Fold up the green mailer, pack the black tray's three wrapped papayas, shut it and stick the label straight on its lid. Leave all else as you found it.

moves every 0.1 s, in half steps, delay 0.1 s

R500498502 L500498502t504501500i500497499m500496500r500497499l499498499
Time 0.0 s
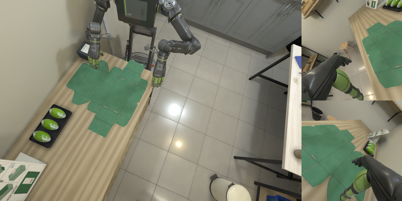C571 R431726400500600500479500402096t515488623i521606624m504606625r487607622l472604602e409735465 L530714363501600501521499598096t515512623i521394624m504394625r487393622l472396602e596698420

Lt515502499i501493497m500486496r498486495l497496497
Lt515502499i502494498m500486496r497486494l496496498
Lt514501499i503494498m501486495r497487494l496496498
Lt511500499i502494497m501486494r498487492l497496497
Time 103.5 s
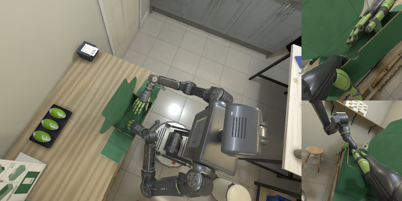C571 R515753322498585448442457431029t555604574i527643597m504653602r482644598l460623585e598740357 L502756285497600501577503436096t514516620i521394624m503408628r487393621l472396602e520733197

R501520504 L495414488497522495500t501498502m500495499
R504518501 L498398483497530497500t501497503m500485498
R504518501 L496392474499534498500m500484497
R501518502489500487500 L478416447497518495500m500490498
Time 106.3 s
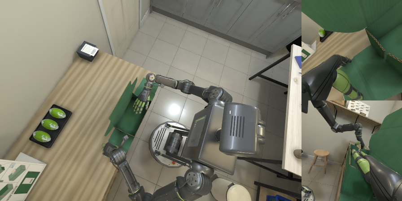C571 R517753322507584446446458427029t555604574i527643597m504653602r482644598l460623585e595739358 L465755250517598492589481459096t515512623i521395624m504389624r487393621l472396602e515719179

Rt501500500 L491454496496502491500m499521503
L510458484512510503500i500499500
Rt501499500 L545488468529518517500i500498500m500492499
Rt499500500 L564506464535522525500m500486498
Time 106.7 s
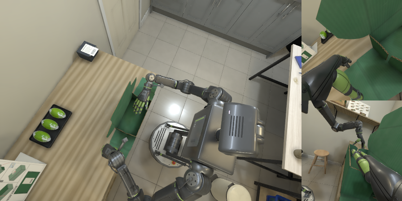C571 R516753322507584446446458427029t555604574i527643597m504653602r482644598l460623585e595739358 L468750246514599499587488452095t515512623i521395624m503407627r487393621l472396602e520716170

Rt501500500 L564506472537522527500m500487498
Rt501500500 L556506481535520525500e579434402
L549506485533520524500e563416419
L542506489531518524500e549422442
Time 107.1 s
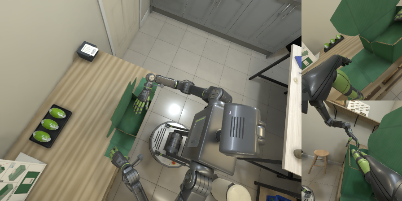C571 R516753322507584446446458427030t556604574i527643597m504653602r482644598l460623585e595739358 L479751241498598522579515441096t515512623i521396625m503395625r487393621l472396602e534708152

Rt501500500 L539508491528516521500
L539510491526516519500
Rt501499500 L542514489530518522500
Rt499500500 L545520482533518526500
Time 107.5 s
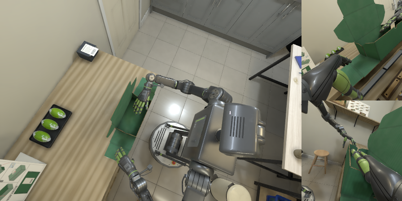C571 R516753322507584446446458427030t558603574i527643597m504653602r482644598l460623585e595739358 L488752239485587546565544438096t515512623i521396625m503394625r487393621l472396602e548696141

Rt498501500 L547528474532516530500
L546534472533516533500
Rt497501500 L540544471535516535500
L537556466535514535500
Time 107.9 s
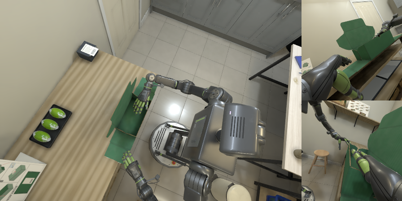C571 R517753322507584446446458427029t556604574i527643597m504653602r482644598l460623585e595739358 L498759233472568568543572446096t515512623i521396625m503394625r487393621l472396602e562705141

L523568462533512535500
R501518502 L507580461531510534500
Rt499500500 L495574468524508528500
Rt501500500 L491556479516506518500
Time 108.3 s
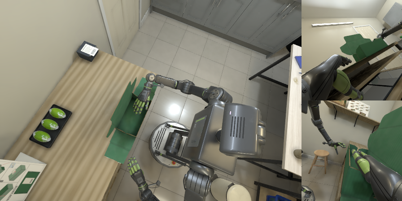C571 R517753322508584446446458427029t554604574i527643597m504653602r482644598l460623585e595739358 L501772226464545582521589461096t515512623i521396625m503394625r487393621l472396602e566719148

Rt501500500 L488532489508504510500
L492512498503502503500
hold
hold
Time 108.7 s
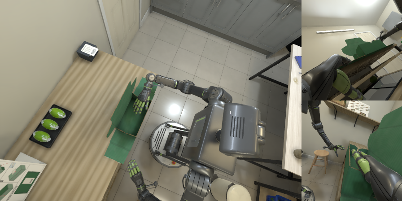C571 R516753322507584446446458427029t555604574i527643597m504653602r482644598l460623585e595739358 L500778224464537586514593466096t515512623i521396625m503394625r487393621l472396602e563729156

hold
hold
hold
L498498501
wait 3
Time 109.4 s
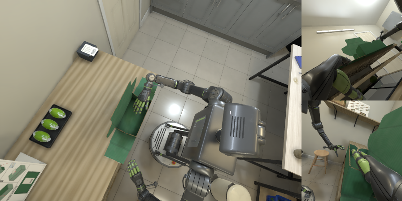C571 R517753322507584446446458427029t555604574i527643597m504653602r482644598l460623585e595739358 L499778224464537585515593466096t515512623i521396625m503394625r487393621l472396602e563729156

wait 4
Rt500500501
hold
hold
Rt498501500
Rt496501500
Rt496501500
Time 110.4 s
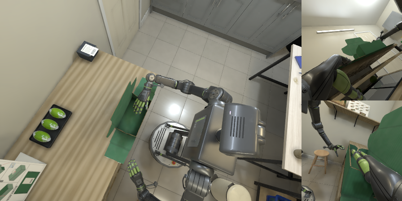C571 R517753322507584446446458427029t555604575i527643597m504653602r482644598l460623585e595739358 L499778224464537585515593466096t515512623i521396625m503394625r487393621l472396602e563729156

Rt501500500
Rt504499500
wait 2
Rt501500499
Rt502499499
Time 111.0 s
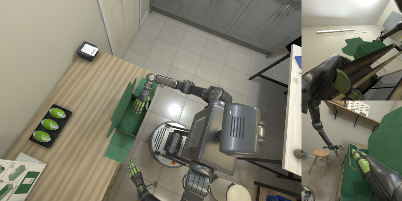C571 R517753322507584446446458427030t556604575i527643597m504653602r482644598l460623585e595739358 L499778224464537585515593466096t515512623i521396625m503394625r487393621l472396602e563729156

Rt501500500
hold
hold
Rt498500500
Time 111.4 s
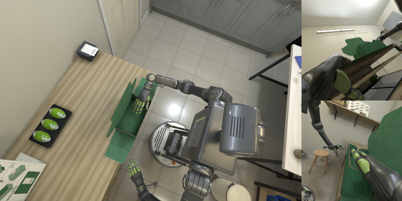C571 R517753322507584446446458427030t558603574i527643597m504653602r482644598l460623585e595739358 L499778224464537585515593466096t515512623i521396625m503394625r487393621l472396602e563729156

hold
Rt498500500
Rt502499500
Rt503499500
Rt504499500
hold
Rt501500500
